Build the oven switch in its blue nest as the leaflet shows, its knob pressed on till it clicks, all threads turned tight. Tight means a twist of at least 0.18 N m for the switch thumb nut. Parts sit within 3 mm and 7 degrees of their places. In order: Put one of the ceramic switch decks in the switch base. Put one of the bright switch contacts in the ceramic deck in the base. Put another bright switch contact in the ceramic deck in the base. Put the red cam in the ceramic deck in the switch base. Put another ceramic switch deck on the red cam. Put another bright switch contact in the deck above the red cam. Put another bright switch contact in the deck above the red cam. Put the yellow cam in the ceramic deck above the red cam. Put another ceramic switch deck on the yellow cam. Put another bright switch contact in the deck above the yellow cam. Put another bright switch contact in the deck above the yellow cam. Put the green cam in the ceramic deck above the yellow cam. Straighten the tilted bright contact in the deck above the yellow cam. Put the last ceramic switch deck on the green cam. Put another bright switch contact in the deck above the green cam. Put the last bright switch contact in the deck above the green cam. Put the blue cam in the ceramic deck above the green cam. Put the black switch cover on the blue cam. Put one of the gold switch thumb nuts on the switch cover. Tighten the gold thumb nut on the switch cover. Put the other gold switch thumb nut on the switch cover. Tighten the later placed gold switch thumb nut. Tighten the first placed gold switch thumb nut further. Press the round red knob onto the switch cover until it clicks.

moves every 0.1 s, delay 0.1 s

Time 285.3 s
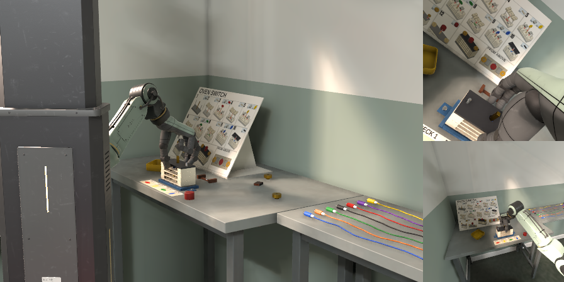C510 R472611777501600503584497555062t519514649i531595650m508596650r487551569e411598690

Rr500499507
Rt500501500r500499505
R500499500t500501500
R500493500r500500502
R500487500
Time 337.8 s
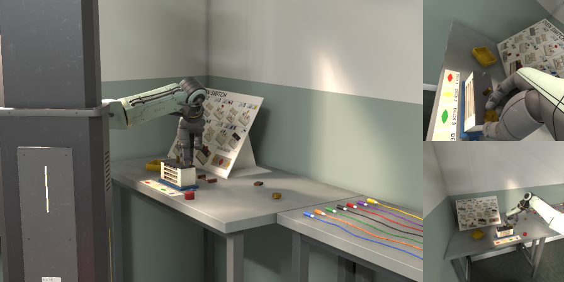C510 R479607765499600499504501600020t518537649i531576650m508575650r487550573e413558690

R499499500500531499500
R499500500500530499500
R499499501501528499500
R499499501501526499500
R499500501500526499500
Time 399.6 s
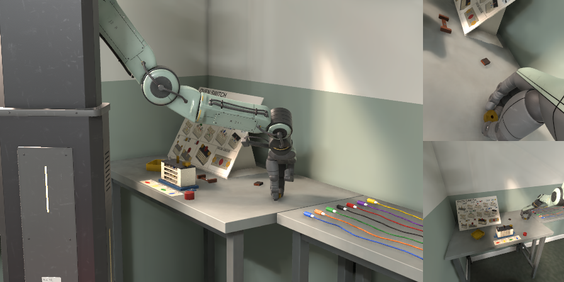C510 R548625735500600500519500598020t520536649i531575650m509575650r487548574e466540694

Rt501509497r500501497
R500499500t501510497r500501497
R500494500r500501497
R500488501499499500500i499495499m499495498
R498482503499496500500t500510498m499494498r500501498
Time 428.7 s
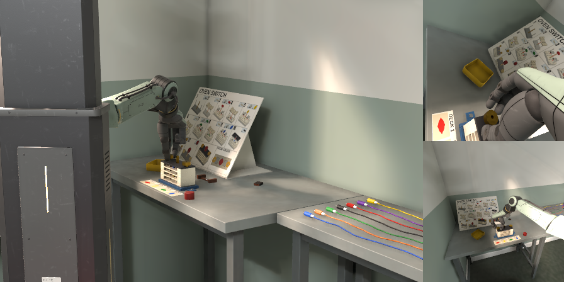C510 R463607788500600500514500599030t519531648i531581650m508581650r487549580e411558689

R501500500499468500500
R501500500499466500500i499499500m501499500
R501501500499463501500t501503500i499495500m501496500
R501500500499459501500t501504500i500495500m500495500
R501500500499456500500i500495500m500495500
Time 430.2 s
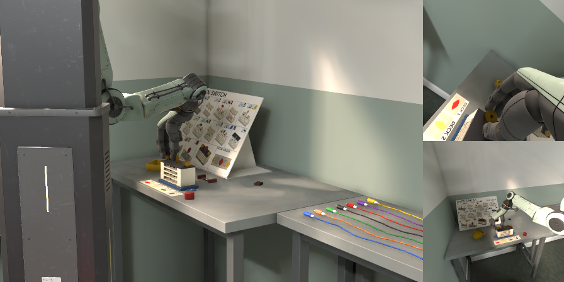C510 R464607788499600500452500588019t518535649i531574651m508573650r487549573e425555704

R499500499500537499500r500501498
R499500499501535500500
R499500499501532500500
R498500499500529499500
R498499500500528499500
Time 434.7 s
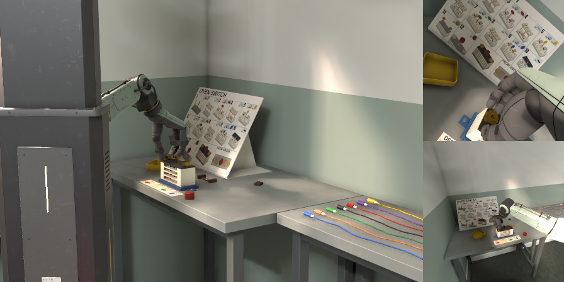C510 R463607788500600500576500565031t519531649i531581650m508581650r487548579e409558687

R501500500501474500500
R500500500500474500500
R500500500500473500500
R501500500500473500500
R501500500500473500500
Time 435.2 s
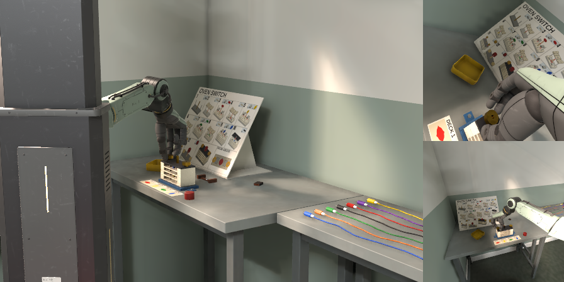C510 R463607788500600500535500594031t519531649i531581650m508581650r487548579e409558687

R500500499500473500500
R501500500500471500500
R501501500499468500500
R501500500499466500500t500501500m500499500
R500500500500463501500t500504500i500496500m500496500
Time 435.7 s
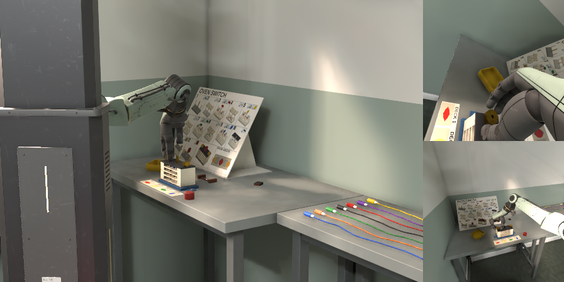C510 R463607788501600500479500598031t519531649i531581650m508581650r487548579e416557695

R500500500500459501500t500505500i500495500m500495500
R501500500499457500500t500505500i500495500m500494500
R501500501499455500500t500505500i500495500m500494500
R500500501499454500500t500499500i500495500m500499500
R500500500499470500500t499503499i500499500m500498499
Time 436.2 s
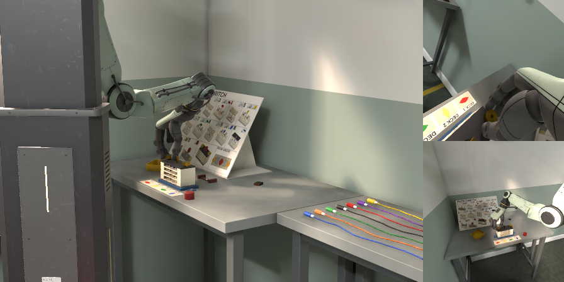C510 R464607788500600501415499553021t520535649i531575650m508575651r487548579e432552711

R500500500498491500500t499507498i499499499m500497498r500500498
R500500499498515500500t499507498r500500496
R500500499499535500500
R500500499500544500500t500505499r500500496
R499500500501545500500t501505499i500498499
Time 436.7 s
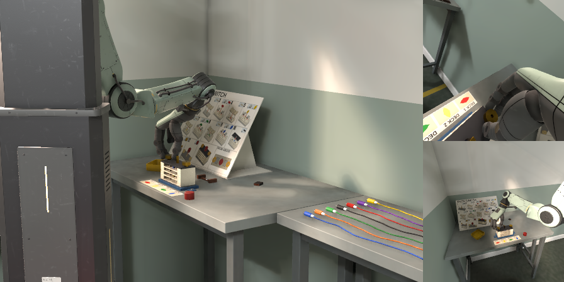C510 R464607788500600499425500566020t519536649i531575650m509576650r487549576e433552712

R499500500501544500500r500501497
R499500500500540499500t502506499
R499500500500536499500r500501498
R499500500501534499500
R499500500501532499500
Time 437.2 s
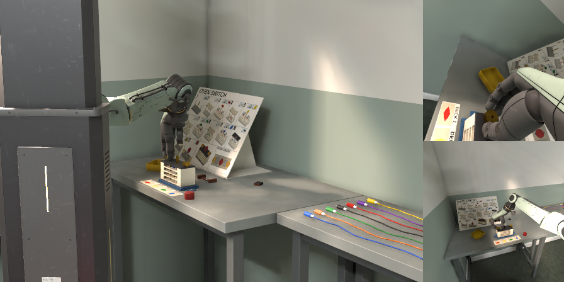C510 R464607788499600500491500600020t519536649i531575649m509576650r487550572e416557695

R499500500500529499500
R499500500500527500500
R499500500500527500500
R499500501500527499500
R499500501500527499500
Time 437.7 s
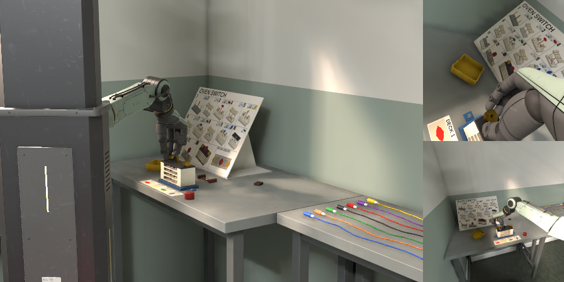C510 R463607788499600500544500590020t519536649i531575649m509576650r487550571e409558687

R499499501500527499500
R499500501500527499500
R499500501500528500500
R499499501500529500500
R499500501499529499500t503506499m499496499
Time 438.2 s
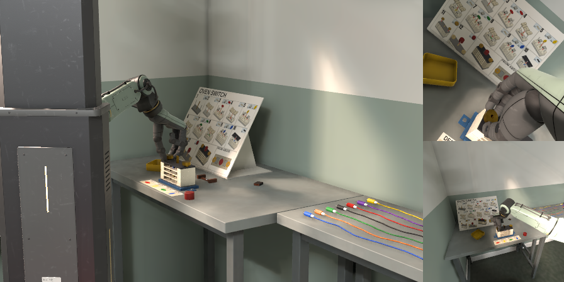C510 R463607788499600501583500556020t519536649i531575649m509576650r487550571e409558687

R499500501499530499500
R500500501499533500500
R500500501499536500500
R499500501499539500500
R500500502499542500500
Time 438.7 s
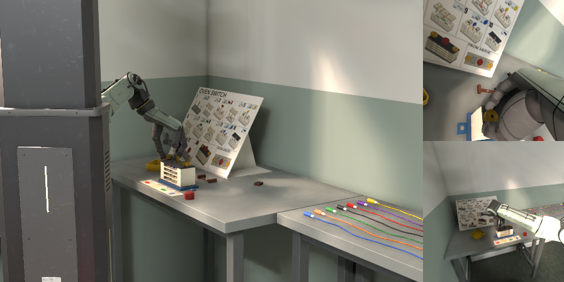C510 R463607788500600501600500497020t520536649i531575649m508575650r487550571e412557699

R500500502499544500500t502504499
R500499501499530500500t501502500i500499500m500499500
R500499501499512500500t500499500i500501500m500501500
hold
R499500500t500499500i500502500m500501500
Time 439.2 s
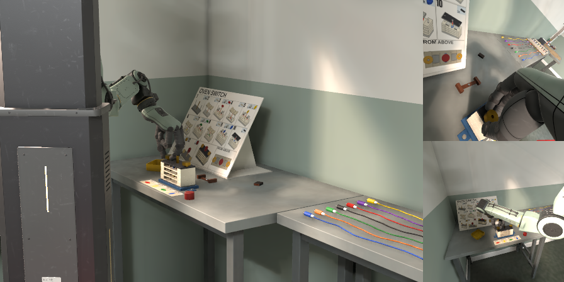C510 R463607788501600501585500448022t520535649i531575649m508577650r487550571e416553716

Rt500499500
Rt500498500i500503500m500502500
Rt500497500m500502500
Ri500501500m500502500
Ri500499500
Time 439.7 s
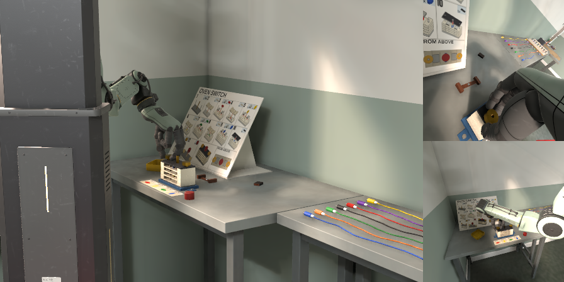C510 R463607788500600500585500448027t520532649i531579649m508579650r487550571e416553717

hold
Ri500500501r500499503
Rr500499506
Ri500501500m500500499r500499506
Rr500500504
R500500500500499500500t500501500r500500502
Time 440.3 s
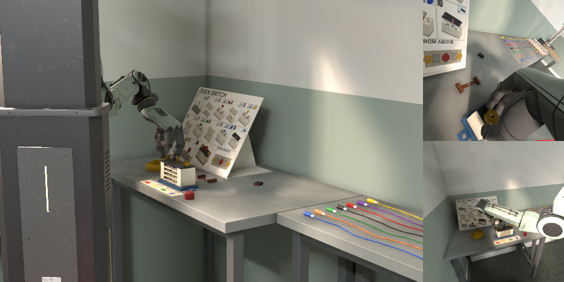C510 R463607788500600500585500448028t520532649i531579650m508580650r487549577e416553717

R500500500500485500500t500499500i500502500m500502500r500500502
R500500500500466500500
R499500498500458500500
R499499498500459500500
R500499499501461500500
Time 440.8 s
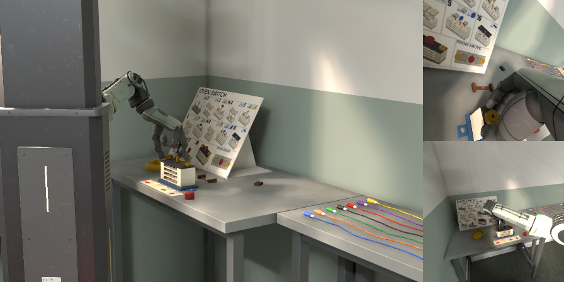C510 R463607788500600500600500494031t520531649i531581650m508582650r487549580e413556705

R501500500501464500500
R500500499501467499500
R500500499501469499500
R500500499501470500500
R500500500501472500500
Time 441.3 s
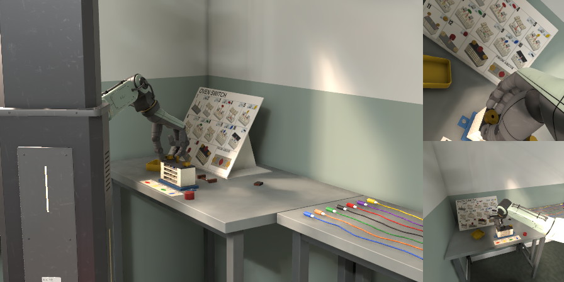C510 R463607788500600500583500555031t520531649i531581650m508582650r487549580e410558689

R501500500501474500500
R501500500500474500500
R500500499500474500500
R500500499501474500500
R501499500500473500500
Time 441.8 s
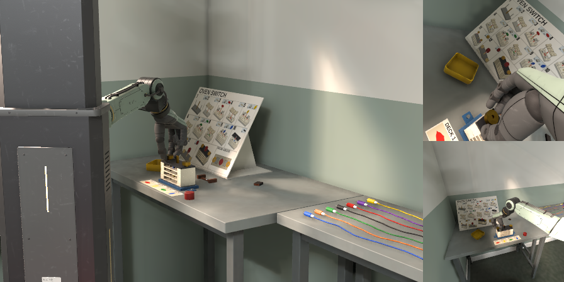C510 R463607788500600500546500589031t520531649i531581650m508582650r487549580e409558686

R501500500500473500500
R501500500500473500500
R500500500500471500500
R500501500499468501500
R501500500499467501500
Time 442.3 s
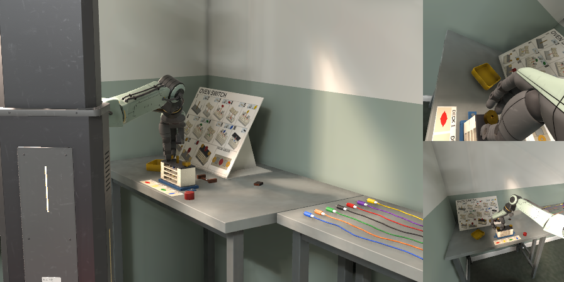C510 R463607788500600501494499600031t520531649i531581650m508582650r487549580e413558692

R501500500500464500500t499504500i500497500m500497500
R501501500500460500500t499506500i500495500m500495500
R501500500499457500500t500506500
R501500501499455500500t499500500i500495500m500495500
R500501501499454500500i500495500m500495500
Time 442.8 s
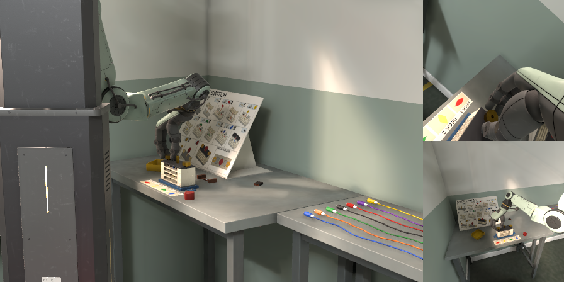C510 R464607788500600501428500570022t520535649i531576650m508577650r487549580e428554706

R500500501499466501500i499500500m500495500
Rt500504499i499499500m500500499
R500500499498510500500t500508498i499497499m500501499r500500497
R499501498499532499500t500508498r500500496
R499500498500544500500m500499500
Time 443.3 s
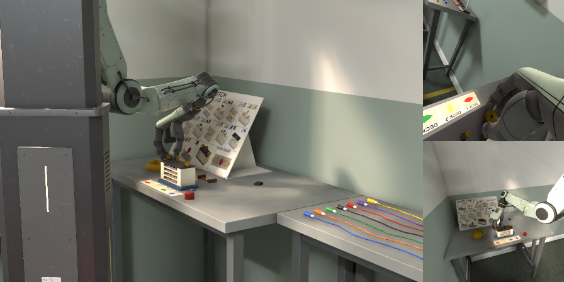C510 R464607788500600500413500550020t519536649i531575650m508575649r487549578e436550716

R499500499500546500500t502506499m500498500r500500497
R499500500500544500500r500500497
R499500500501540499500
R499500500501537499500t503506499r500501497
R499500500500535500500
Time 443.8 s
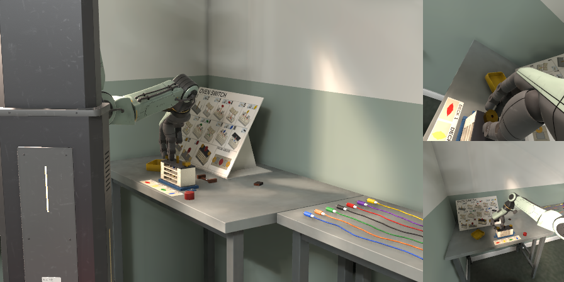C510 R463607788499600500476500597019t518536649i531575650m508575650r487549573e420557698

R499500500500532500500
R499500500501529499500
R499500500501528499500
R499500500500528499500
R499500501500527499500
